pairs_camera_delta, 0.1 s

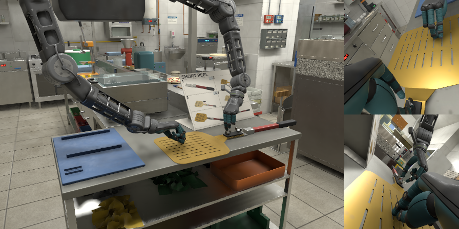R 35 119 1188, 54 78 30, 79 -60 12, 0, tips 15 51 122, 25 53 126, 6 54 127, -10 42 59. L 259 58 1233, 0 95 31, 47 -27 84, 9, tips 15 -30 124, 15 -64 126, 7 -44 74, -10 -40 66. Base. Camera 484, -1 -95 -30

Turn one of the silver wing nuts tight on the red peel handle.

R: position x=-3 y=+10 z=+2 rotation rx=-0.5 ry=-0.2 rz=+0.9 thumb thumb_x=+1 thumb_y=-2 thumb_z=+0 index index_x=-2 index_y=-6 index_z=-2 middle middle_x=+0 middle_y=-6 middle_z=-3 ring ring_x=+0 ring_y=+0 ring_z=+0 | L: position x=+1 y=+0 z=+1 rotation rx=-0.1 ry=-4.0 rz=-1.3 thumb thumb_x=+0 thumb_y=+0 thumb_z=+0 index index_x=+0 index_y=+0 index_z=+0 middle middle_x=+0 middle_y=+0 middle_z=+0 ring ring_x=+0 ring_y=+0 ring_z=+0 | base forward=+0 left=+0 turn_left=+0.0
